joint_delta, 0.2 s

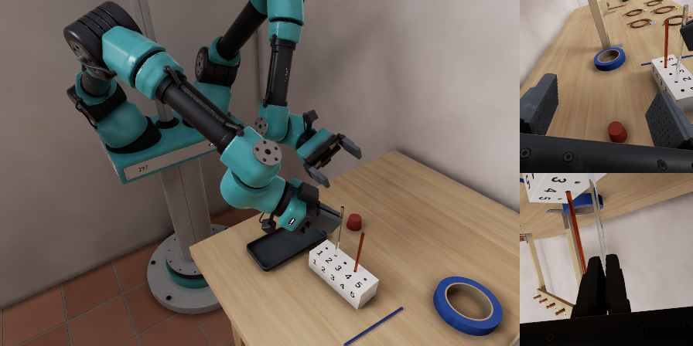R joints -12 57 72 74 20 -108, 804 47 152, 58 67 -46, -75 66 1, 5. L joints -10 45 120 13 -70 130, 692 181 166, 99 1 -10, -4 -90 -44, 94. Camera 1126 -316 612, -69 43 -58, 56 83 -4

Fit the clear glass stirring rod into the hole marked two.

R505508499518501478495
